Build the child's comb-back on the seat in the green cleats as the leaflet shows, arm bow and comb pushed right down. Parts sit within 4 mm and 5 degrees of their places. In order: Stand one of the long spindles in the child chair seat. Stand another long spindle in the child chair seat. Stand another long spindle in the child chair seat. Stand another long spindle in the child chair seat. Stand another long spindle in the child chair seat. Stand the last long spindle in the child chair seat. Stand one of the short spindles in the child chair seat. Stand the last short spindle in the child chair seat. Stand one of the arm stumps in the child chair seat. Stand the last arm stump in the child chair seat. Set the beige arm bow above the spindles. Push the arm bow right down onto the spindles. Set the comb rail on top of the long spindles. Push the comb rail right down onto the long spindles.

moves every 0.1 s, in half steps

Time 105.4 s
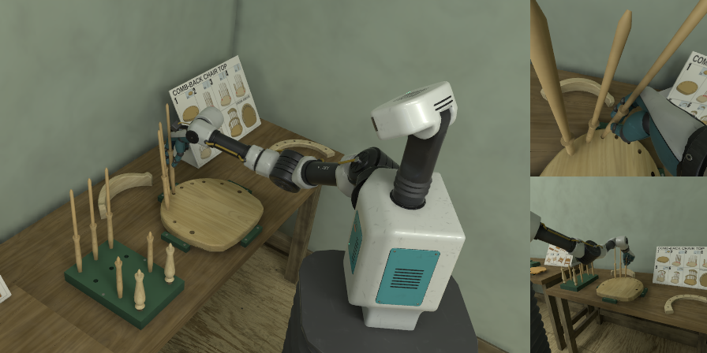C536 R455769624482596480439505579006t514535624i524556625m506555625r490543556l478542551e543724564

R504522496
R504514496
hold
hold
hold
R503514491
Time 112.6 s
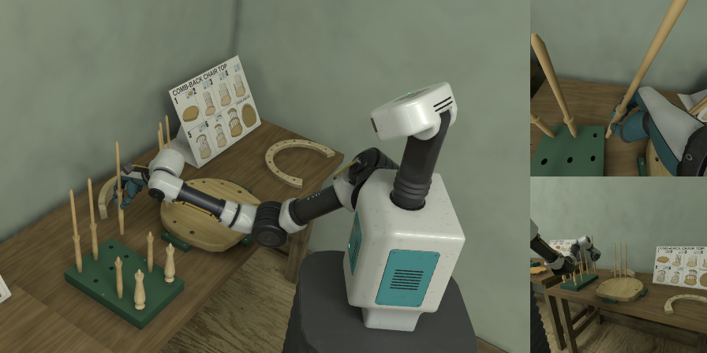C536 R429761561469593480442498581007t515535624i524556626m506556625r490540559l479540554e533742529

R581480581500506494500t502515495l500501498
R581480581500506494500l500501498
R581480581500506494500t502515495r499501499
R579478579500506494500m500492496r499501499l500501499
R579480582498506493500
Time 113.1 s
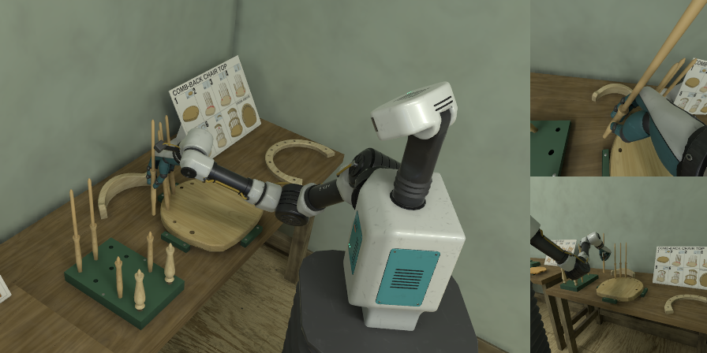C536 R449757582472594482446500584006t515536624i524556626m506556625r490541557l478541551e550741551

R575482584498506493500
R565486585500506494500r500502499
R551494588500506494500
R531504591500506494500
R513512596500506494500
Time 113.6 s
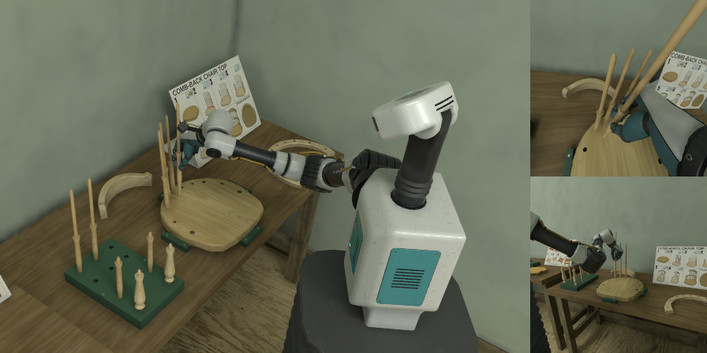C536 R464755605476596482450504587006t515535624i524556626m506556625r490543556l478542551e564728571

R496518599501506496500
R486524598501504496500
R480532589501504496500
R481536571
R488532547
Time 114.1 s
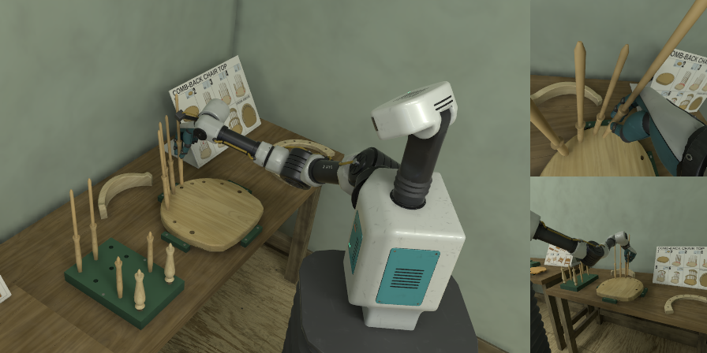C536 R461763629479596482454506588006t515535624i524556626m506556625r490543556l478542551e548724567

R496518521503502500500
hold
hold
hold
hold
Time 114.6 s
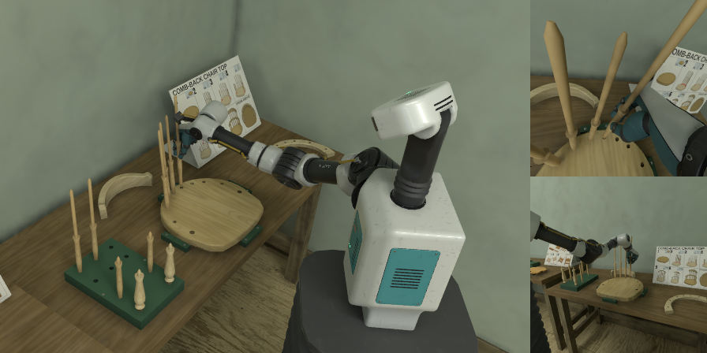C536 R460765632479596484454505589006t515535624i524556626m506556625r490543556l478542551e545723566

hold
R501494496
hold
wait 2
R506504500
R507510504
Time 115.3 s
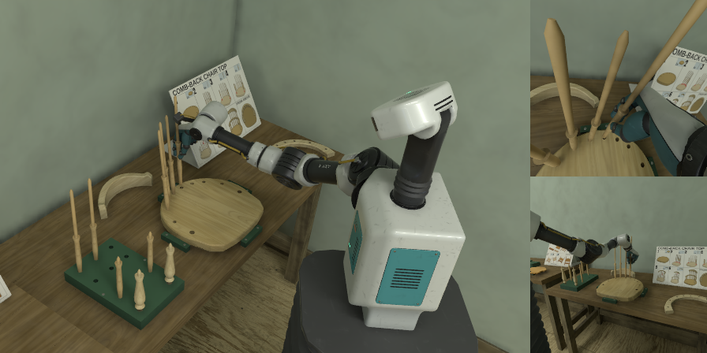C536 R460766632479596484455505589006t515535624i524556626m506556625r490543556l478542551e544723566

R507510504
hold
Rt500514496
hold
hold
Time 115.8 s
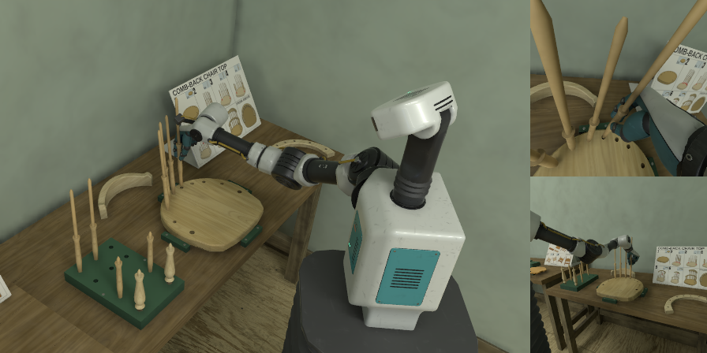C536 R460768633479596484455505589006t515535624i524556626m506556625r490543556l478542551e544723565

R504498496
R506504494
R506514494
R506520494
R504516496
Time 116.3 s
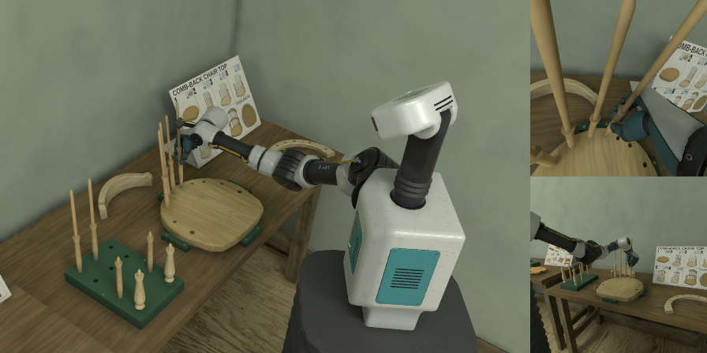C536 R461771632479596484455505589006t515535624i524556626m506556625r490543556l478542551e545724565

hold
R503494497503500500500
hold
hold
hold
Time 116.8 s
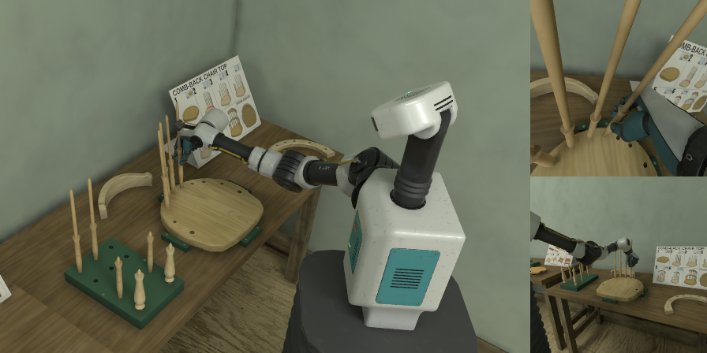C536 R461772632479597485455504589006t515535624i524556626m506556625r490543556l478542551e545724565

hold
R501506496
R500518494
R500526492
R498522493t501511497i499494498m500493497
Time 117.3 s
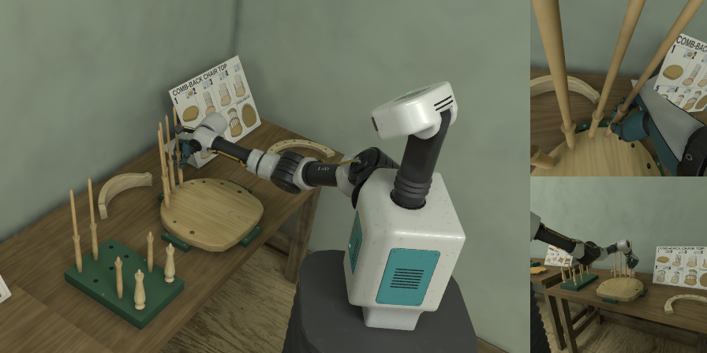C536 R460775632479597485454504589006t515535625i524556626m506556625r490543556l478542551e544725563

R501518493t500504499i500498499m500498499
R503518494t500499500i500502500m500502501
Rt500498499i500504500m500504500
Rt500496499i500505500m500506500
Rt500489499i500513500m500513500r500498503l501498502
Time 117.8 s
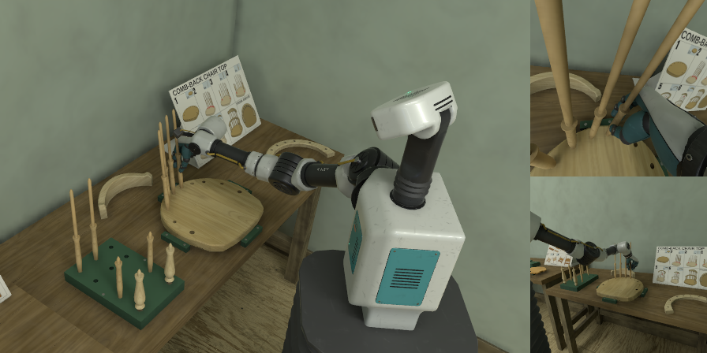C536 R460778631479597485455504589015t515530624i524561625m506561625r490543556l478542551e542725562

Rt500488500i500510500m500511500r500499503l501497503
Rt500494500m500507500r500498506l500499504
Rt500500501r500499503l500499503
Rt500502500
Rr500500502l500500502
Rl500500502
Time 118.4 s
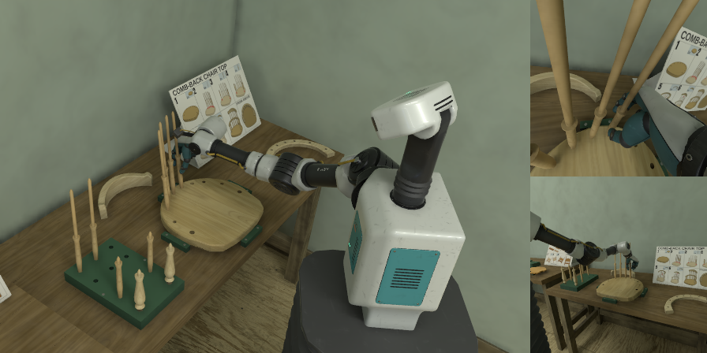C536 R460778631479597485455504589031t515523624i524570625m506570625r490541562l478539556e543725562

R506494497r500500502
Rr500500502l501500502
Rr500500502
Rr500500502l501500502
hold
Rr500499501
R504494499
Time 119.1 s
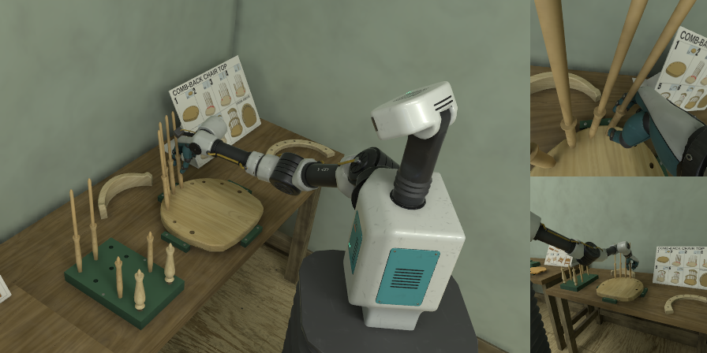C536 R461778631479597485455504589031t515523624i524570625m506570625r490540566l479539560e543725563

R523482511
R549472525
R572472517
R582480499500502500500
R579488476
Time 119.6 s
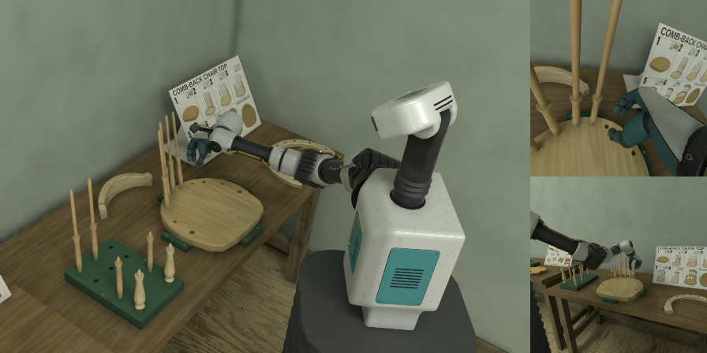C536 R475774634479597485455504589031t515523624i524570625m506570625r490540566l479539560e560726571

R567490459
R548496441499496501500
R518498423497492503500
R489498411497488503500
R461496402499484504500
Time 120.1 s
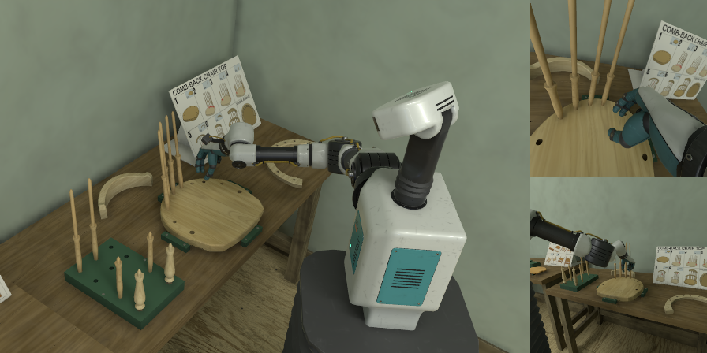C536 R480774617479596483450504587031t515523624i524570625m506570625r490540566l479539560e581718579

R446498398499482504500
R440498395497482506500
R439498394497482506500
R440498395499482504500
R439498396500482506500
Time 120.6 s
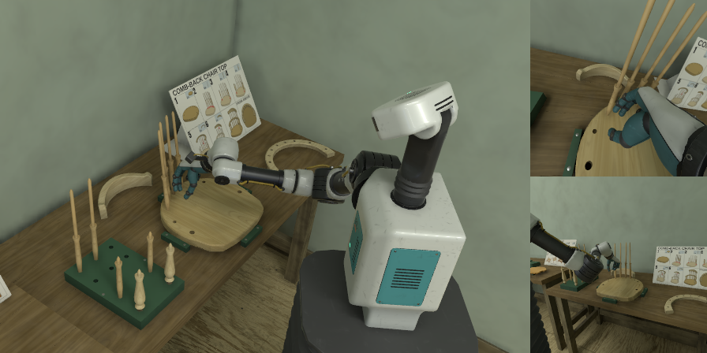C536 R465774591478595479437503578031t515523624i524570625m506570625r490540566l479539560e572735566

R436498399500482506500
R433498402500482506500
R425498408497482506500
R419498417499484504500
R412498424499484504500
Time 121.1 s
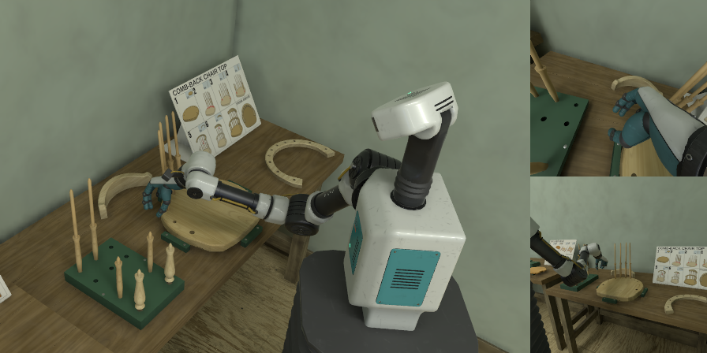C536 R446774568477594475426500567031t515523624i524570625m506570625r490540566l479539560e554747545

R408498428500484506500
R404496430500484506500
R404496432500484506500
R401496432499484507500
R413496441500486506500
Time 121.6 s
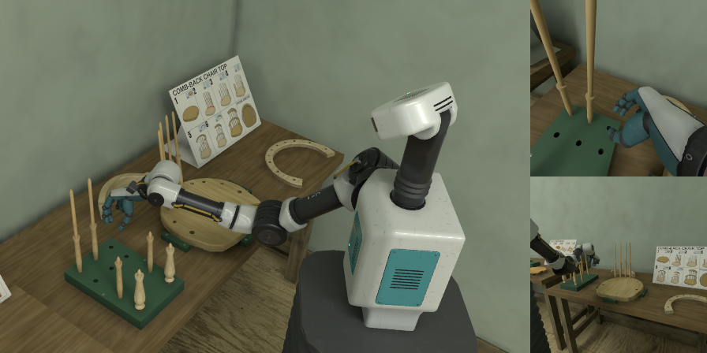C536 R421774551477593470417497556031t515523624i524570625m506570625r490540566l479539560e531741528

R450494466500492503500
R484496488
hold
hold
hold
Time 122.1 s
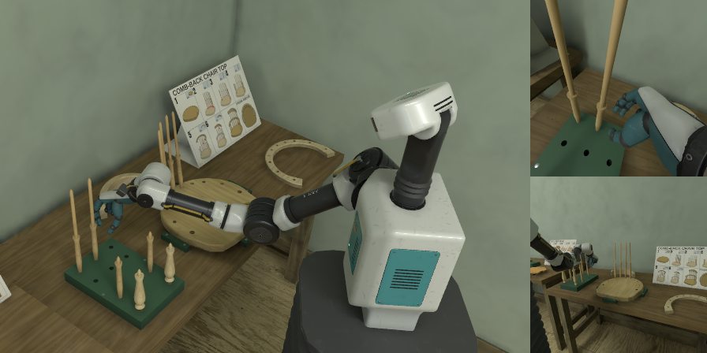C536 R417774548477593470416497554031t515523624i524570625m506570625r490540566l479539560e526737525

hold
hold
R500498500
hold
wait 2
R493502482
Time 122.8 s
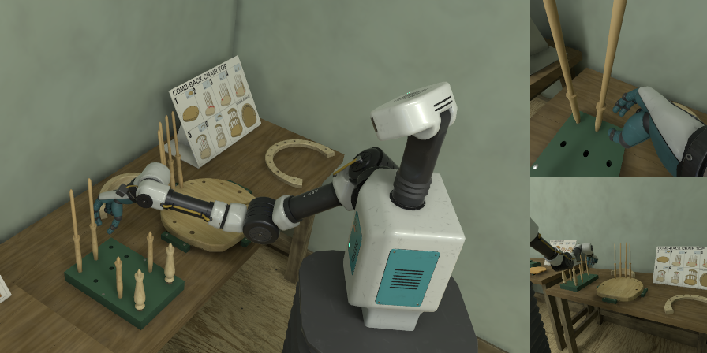C536 R417775548477593470416497554031t515523624i524570625m506570625r490540566l479539560e525737525

R485508466500500503500
R481510459
R484508465t500504500i500495500m500495500
R490504479
R497502489t500504500i500494500m500495500
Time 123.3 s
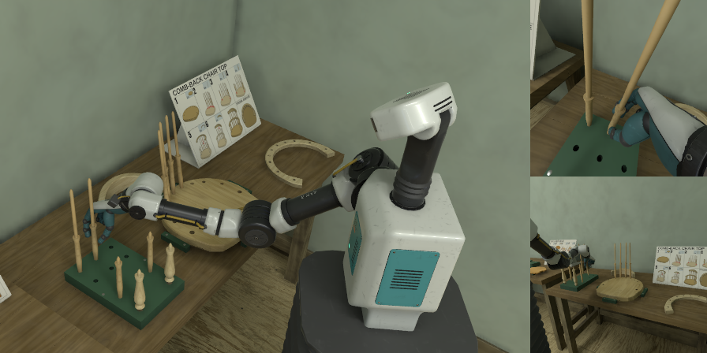C536 R412778541476592470416496554024t515527624i524565626m506566625r490540566l479539560e522735519

Rt500504500i500494500m500495500
Rt500504500i500494500m500495500
Rt500504500i500494500m500495500
Rt500504500i500494500m500495500
Rt500504500i500494500m500495500
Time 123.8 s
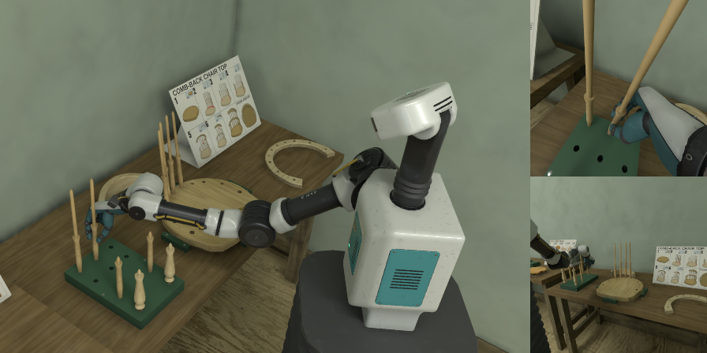C536 R412778541476592470416496554010t515532624i524557626m506558625r490540566l479539560e522735519

Rt500504500i500494500m500495500
Rt500501500i499498500m500499500
Rt500507498i498496498m500497498r500500499l500500499
Rt501513496i498494497m499495497r500500497l500500497
R501484499t502516494i498493496m499493496
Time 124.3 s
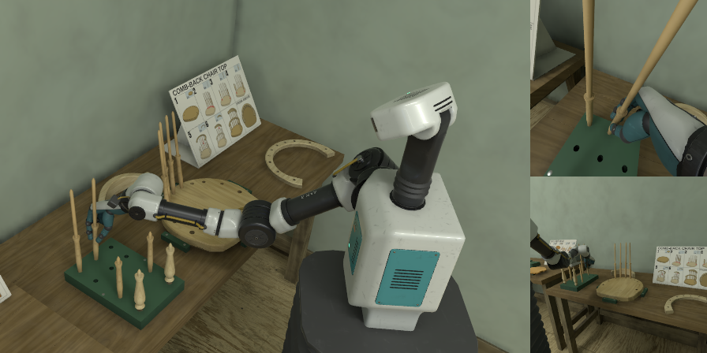C536 R412778541476592470416496554006t515534624i524554625m506557625r490540564l479539558e522735519

R501460499t502515495r500500497l501500497
R503434500t502515495i498492497m500492496r500500497l501501497
R507422501m500492497
R522430518500504497500r500500497l500500498
R546456544501512496500r500500497l500500498
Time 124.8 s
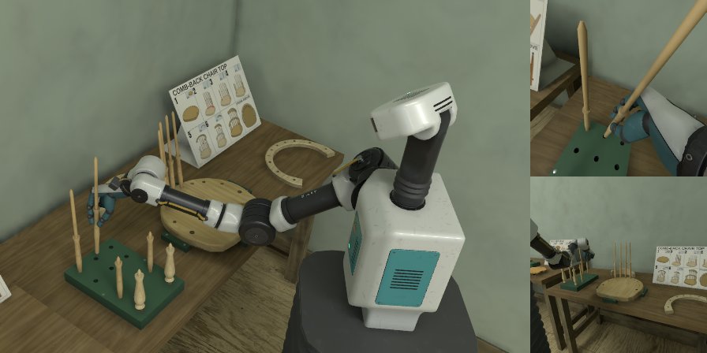C536 R415763543476593470417496556005t515535624i524553625m506557625r490540560l479540554e522735521

R568480568501516496500
R579494579501518496500
R581496581500520494500t501515495r500501498l500501498
R579498579500520494500
R578496578500520494500
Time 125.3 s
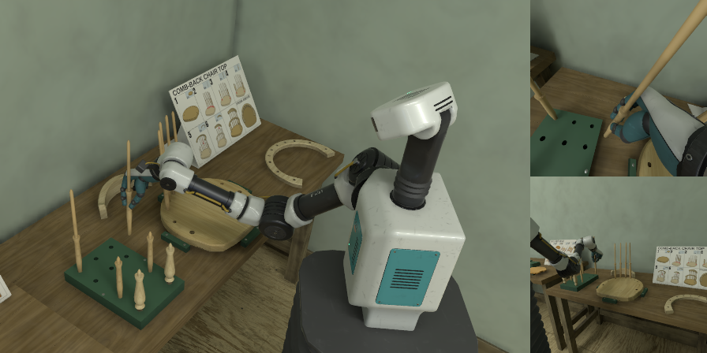C536 R434762564475594475428499569005t515535624i524553625m506557625r490541557l478541551e536742535

R579496579501520496500m500492496r499502499l500501499
R579496579501520496500
R581498581500520494500
R578496581500520494500
R579496582501520496500
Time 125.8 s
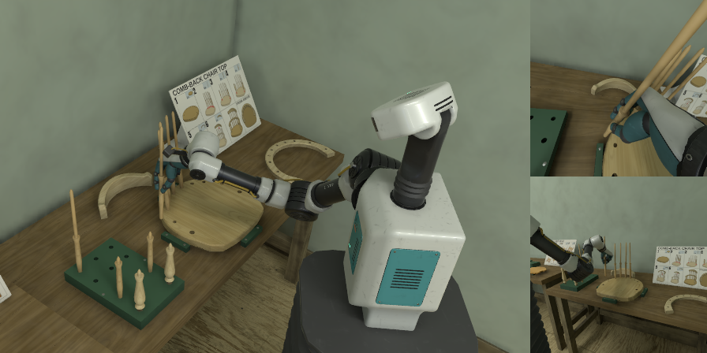C536 R454762585475595480441502581005t515535624i524553625m507557625r490542556l478542551e554741554

R575496581501518496500
R569496584501518493500
R558496589501520493500i499493498m499491496r500501500
R544496593501520496500
R530496596501518496500
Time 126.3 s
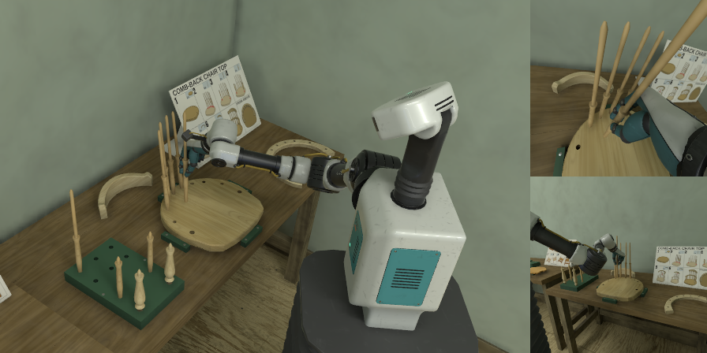C536 R468763607476596485455503589005t515535624i524553626m506557625r490543556l478542551e569729571

R517496603501516496500
R503496606501516496500
R495496612501518496500
R493502596501516496500
R493512574503512497500
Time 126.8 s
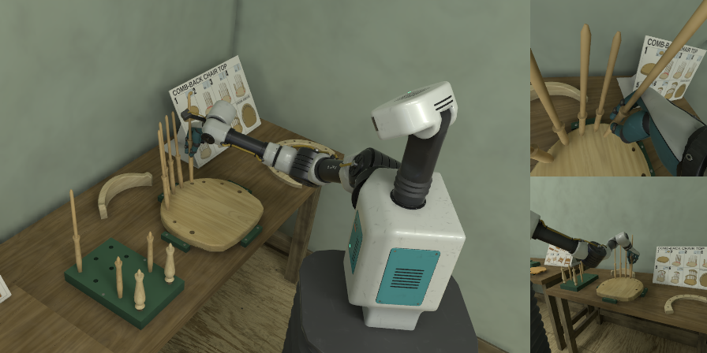C536 R469763634478597488468505595005t515535624i524552626m506557625r490543556l478542551e556724570

R495514543
R499508516
hold
hold
R501496496500502500500
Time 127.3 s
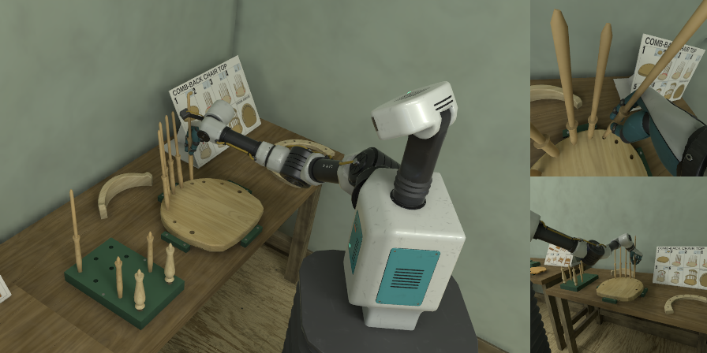C536 R468765638478597489470504595005t515535624i524552626m506557625r490543556l478542551e550723568

hold
hold
hold
R503494497
R504492496
hold
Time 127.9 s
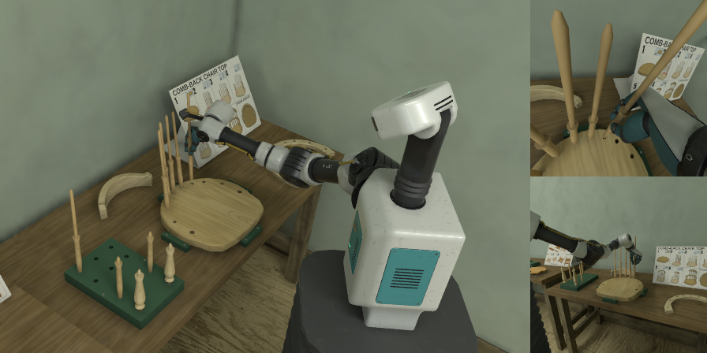C536 R468765638478597489471504595005t515535624i524552626m506557625r490543556l478542551e550723568

hold
hold
R504504499
R506514500
R507518498
R506516497
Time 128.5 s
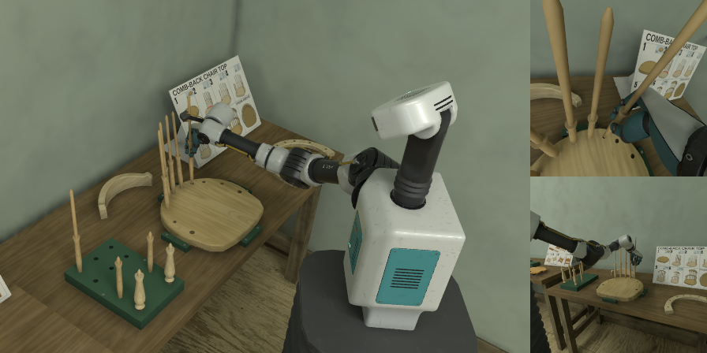C536 R469768638478597489471504595005t515535624i524552626m506557625r490543556l478542551e550724568

R504518496
R504520496
R504512496
R504502496
hold
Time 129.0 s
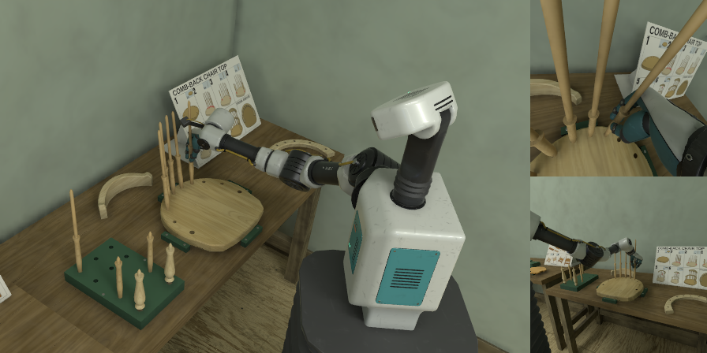C536 R469772638478597489471504595005t515535624i524552626m506557625r490543556l478542551e550725567

hold
hold
hold
R499516499
R494534497t502511497i498495498m500493497
R497532494t501504499i499498499m500498499
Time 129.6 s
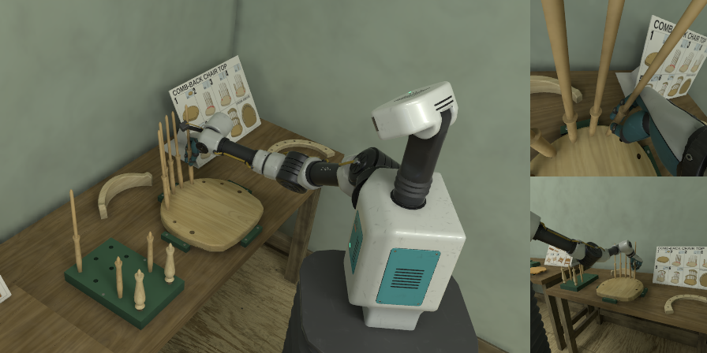C536 R468777638478597489471504595005t515534624i524552625m506556625r490543556l478542551e547725565

R500510497t500499500i500501500m500501500
Rt500498499i501504500m500504500
R503498497t500496499i500506500m500506500
Rt500488500i500517500m500513500r500498503l500499503
Rt500487500m500510500r500497504
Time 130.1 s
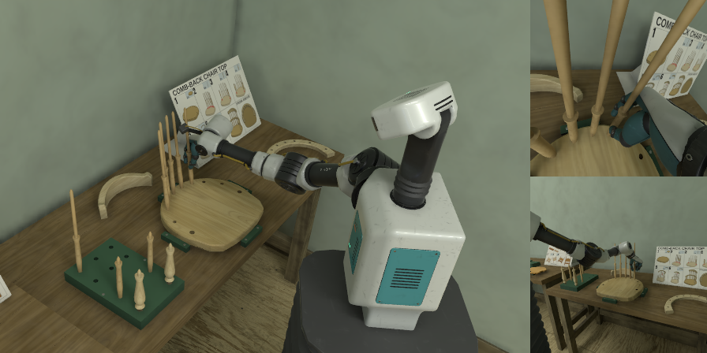C536 R468778638478597489471504595025t515525624i524564625m506566625r490542558l478541552e547726564

R503494497t500495501i499510500r500498506l501498506
Rl501499503
Rt500503500
R504494499t500502500r500500502l500500502
R524484507r500500502
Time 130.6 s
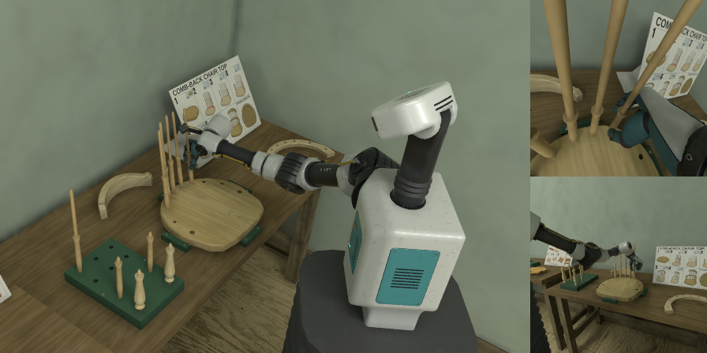C536 R468778638478597489471504595032t515523624i523570625m506570625r490540563l478539557e547726565

R550472515r500500502
R572470511r500500502l500500502
R578478497500502500500
R576488484500504500500
R563492472l501500501
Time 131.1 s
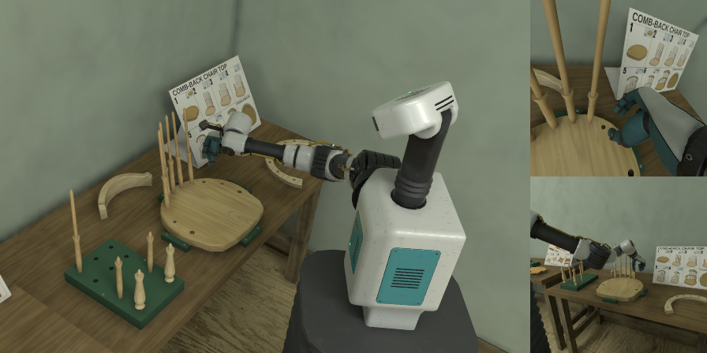C536 R485774639478597490472503596031t515524624i523570625m506570625r490540566l478539559e570723575

R553494465500500500500
R537496453499496501500
R512498436499490501500
R484498418497484503500
R459498405497480503500
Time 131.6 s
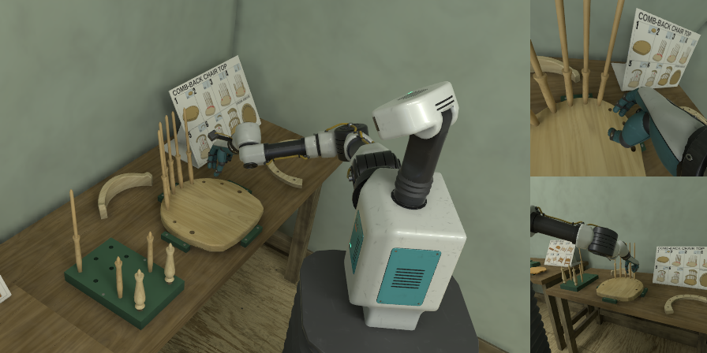C536 R488774624477597488465503594031t515524624i523570625m506570625r490540566l479539560e585708584

R445498402497478503500
R436496399499476504500
R435496398499474504500
R433498397499474504500
R435498398499476504500
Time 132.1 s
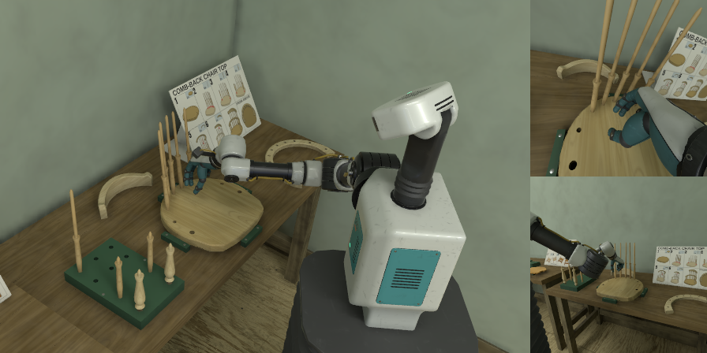C536 R472774598477596482446503584031t515524624i523570625m506570625r490540566l479539560e578729572

R433498397499476504500
R432498398500476506500
R430498399500476506500
R432498404499476504500
R426496407499476504500
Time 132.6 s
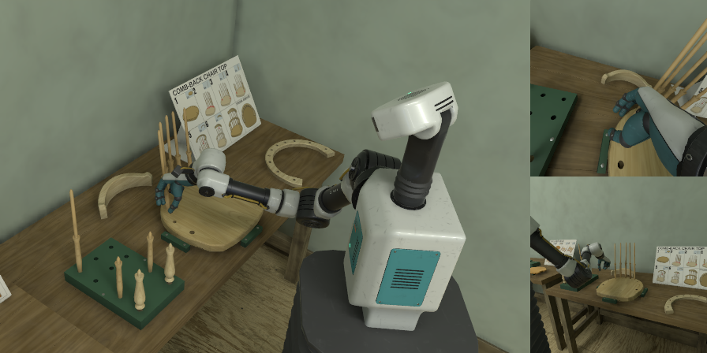C536 R455774573478595476430502571031t515524624i523570625m506570625r490540566l479539560e562745552

R421498412499476504500
R412498418499476504500
R410496424499478504500
R405496425499478507500
R404496430499478507500
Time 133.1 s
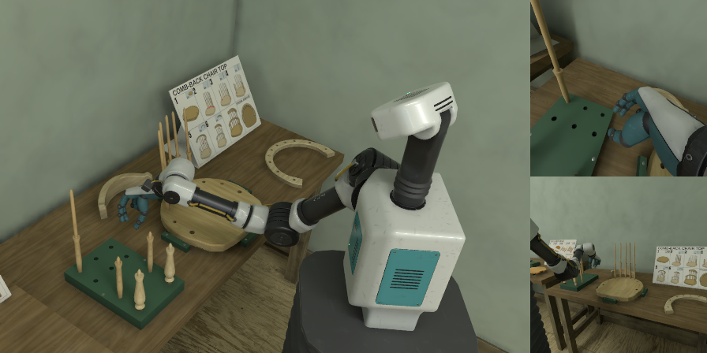C536 R432774553480593471416499555031t515524624i523570625m506570625r490540566l479539560e540745533

R404496430500478506500
R405496431499478504500
R410496435499480504500
R420496445500484506500
R446496461501488504500
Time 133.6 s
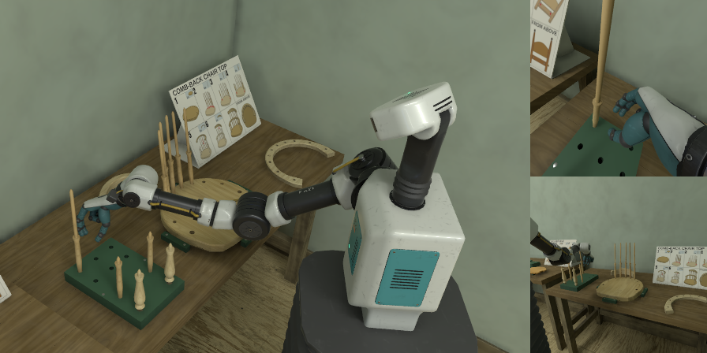C536 R409774537482593466408497539031t515524624i523570625m506570625r490540566l479539560e518730521

R480496483
hold
hold
hold
hold
hold
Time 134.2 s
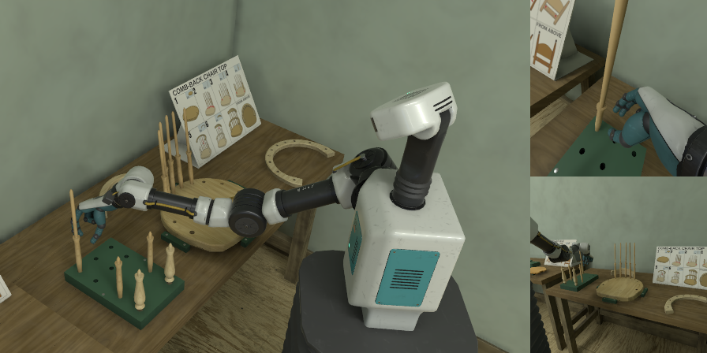C536 R407774536482593467408496538031t515524624i523570625m506570625r490540566l479539560e516727520

R501498499
hold
hold
hold
R497504480
R491510463
